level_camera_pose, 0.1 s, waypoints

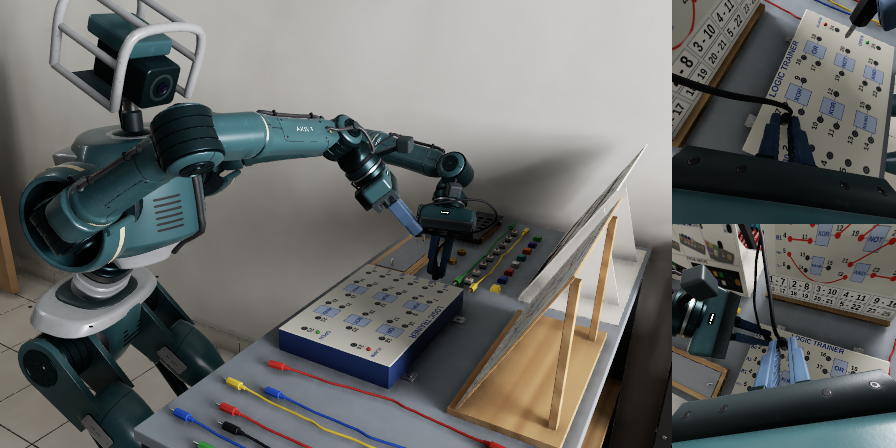R 140 397 1028, 64 76 -3, -4 0 -100, 11. L 196 504 1077, -23 77 -60, -93 1 37, 11. Base. Camera 600, 0 36 93, 100 0 0
R535599507564576497496500400011 L549626519477577440407501537011 B500500500

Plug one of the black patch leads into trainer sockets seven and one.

R540609510567575503505500400000 L552627522478577440407501536000
